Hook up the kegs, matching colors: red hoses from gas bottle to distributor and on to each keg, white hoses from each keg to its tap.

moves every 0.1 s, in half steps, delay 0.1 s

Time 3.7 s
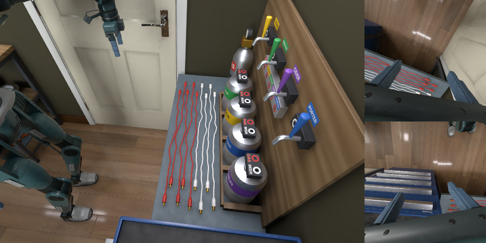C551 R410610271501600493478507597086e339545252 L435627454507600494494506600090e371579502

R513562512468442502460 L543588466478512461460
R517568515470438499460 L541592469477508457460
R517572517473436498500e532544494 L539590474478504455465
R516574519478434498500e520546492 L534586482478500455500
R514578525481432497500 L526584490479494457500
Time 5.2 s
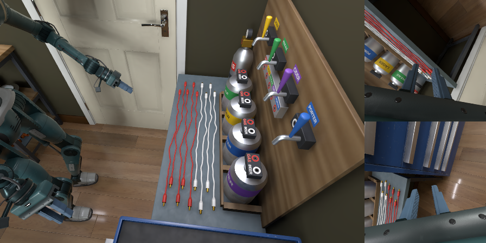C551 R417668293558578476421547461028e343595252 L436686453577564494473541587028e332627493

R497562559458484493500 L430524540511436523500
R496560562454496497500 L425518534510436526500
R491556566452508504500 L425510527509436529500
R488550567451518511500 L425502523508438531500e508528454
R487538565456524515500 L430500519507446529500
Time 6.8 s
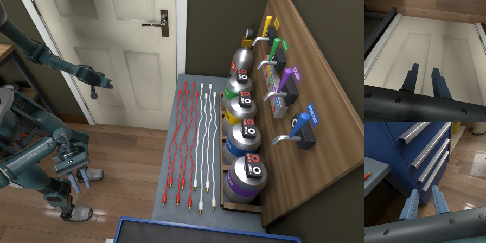C551 R411691322542553426413500450028e348644302 L402692468514582555403500525028e327642472

B520506493
B531510489
B541513486
B549515484
B555517481
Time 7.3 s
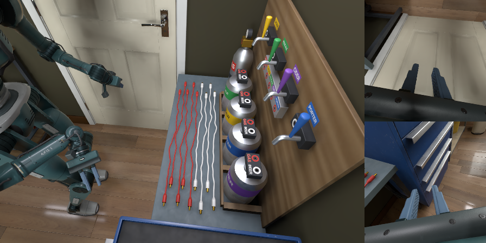C551 R423691325540553425412500453028e357644306 L419692471517582555404501528028e341642476

B560519479
B564520478
B566520478
B566519477
B564519478
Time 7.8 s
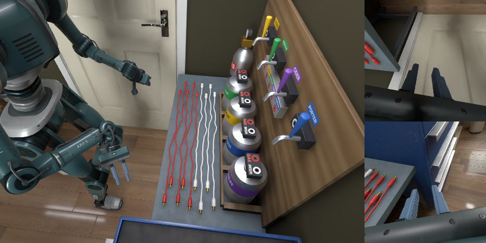C551 R451691329534553422408500460028e382644315 L458692475521582553407500536028e379642487

B560518479
B554517481
B547515483
B539512487
B530509490
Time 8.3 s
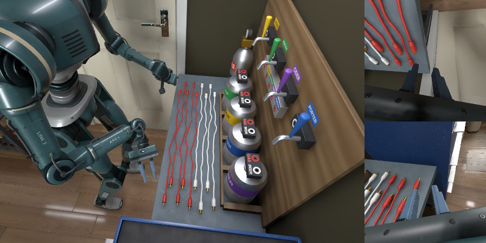C551 R475691331528553420406500467028e407644323 L492692477524582552409500542028e417642494

B520506493
B509503497
L498498501
hold
hold
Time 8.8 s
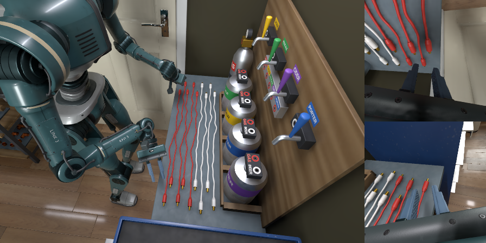C551 R481691332527553419405500468028e415644325 L501692477525582551410500544028e428642495

hold
R505508490 L500512500
R511520479 L500526500
R521534462 L502546499
R528544450500502500500 L504558500
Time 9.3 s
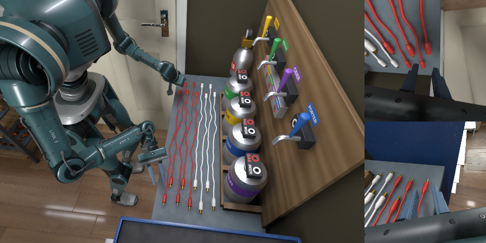C551 R482694329527553419405500468028e415644324 L501695477525582551410500544028e428642495

R524546452 L503558501
R520544462 L500550500
R511538479 L498538501
R503532492 L497528499
R500522500 L498518501
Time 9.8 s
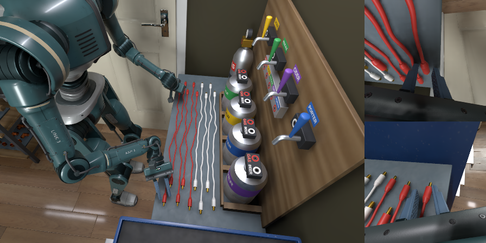C551 R487705319526553419405499469028e418643324 L501708477525582552410500544028e428643491

R501514502 L500512500
hold
R501506502
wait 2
R502504499 L499508498
L499506498498500501471
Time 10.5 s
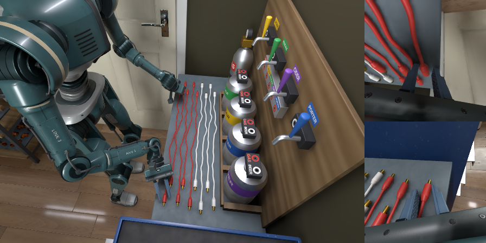C551 R487707319526552419405500469027e419644325 L501709477525581552410500544028e428644490

hold
hold
L499506498
hold
hold
R502504499502500499473
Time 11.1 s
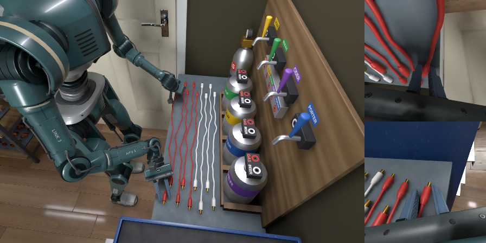C551 R487707319526552419405500469027e419644325 L500709477525582552410500543014e428644490

hold
hold
hold
hold
hold
R503496503 L501496497
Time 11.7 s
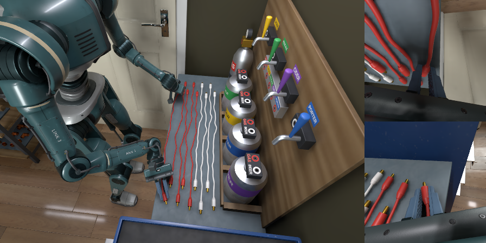C551 R487707319526553419405500470014e419644325 L500709477525582552410500543014e428644490

R506484509 L500486496498502501500e502496510
R510462520502498499500 L500468496503504501500e505494513
R514446535503494497500 L500454494507506502500
R521434554506490493500 L503446492511512502500
R524432568507486491500 L507442495518518502500
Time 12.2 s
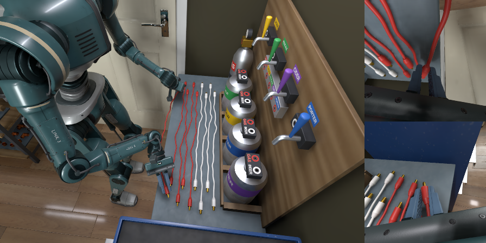C551 R490698325529554421406502467014e419644324 L501702475526581553412498547014e428643492

R528430577509482486500 L509440501523522504500
R529432581511480485500 L510440505526522505500
R530432583511480485500 L514442508527524504500
R532430582511480485500 L519444510529524504500
R532430582511478485500 L525446514529522504500e533484519
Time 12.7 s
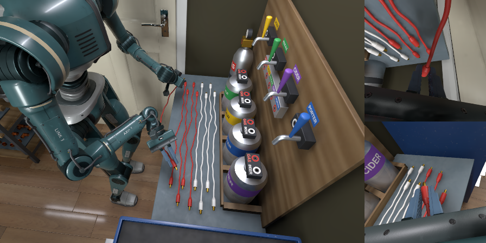C551 R497680346548556433414518452014e421644326 L504686476536569563424483562014e432641496

R533428579511478485500 L530448516530520505500
R534428577512478487500 L535454518531520507500
R535426579512476487500 L541456518531518507500
R539426577510476487500 L545460517531516507500
R541428578510476487500 L549462515531516509500
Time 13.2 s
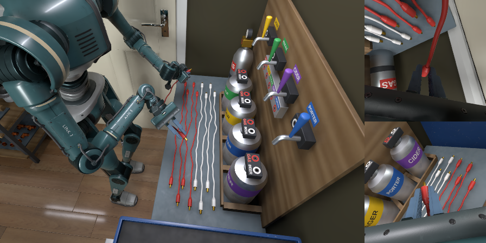C551 R506661366568555451428533439014e427644331 L513673480545552572437461567014e441637500

R546432579510476487500 L548466513532516511500
R550434577510476487500 L550468513532516511500
R556438577511476489500 L551470510530514512500
R560442577511476489500 L553470509531514514500
R565448578511476489500 L552472507531512514500
